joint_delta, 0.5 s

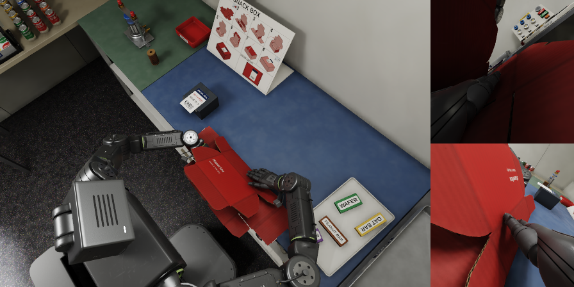R joints 67 31 -88 75 111 -62 -57, 488 -69 865, -21 -2 -98, -5 100 -1, 26, tips 49 87 61, 19 123 79, 3 130 85, -15 122 82, -34 103 71. L joints 18 44 -44 90 113 -50 -80, 419 120 806, -1 -46 -89, -21 87 -45, 24, tips 46 -87 62, 23 -120 82, 4 -129 86, -15 -122 81, -34 -103 71. Torso joints 764. Base. Camera 234 -277 1979, 20 40 -90, 75 -65 -12

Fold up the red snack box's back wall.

R465492591302556445204498t499498504i506494507m501498501r500500500l500500500 L513495482483482496528497t500500500i500500500m501504504r498510510l500510509 T499 B500500500
